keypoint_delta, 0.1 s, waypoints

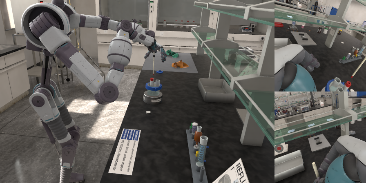R 120 324 1493, 45 74 50, 76 -1 -65, 0, tips 22 46 153, 25 68 155, 9 55 78. L 144 428 1711, -32 65 -69, -90 1 43, 119, tips 21 14 152, 30 -130 154, 6 -130 154. Base. Camera 1512, 1 39 92, 100 -3 0

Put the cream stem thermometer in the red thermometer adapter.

R500508505496499504503499498t502508498i501492498m500499500 L500500499499501501499500501t500500500i500500500m500500500 B500500500
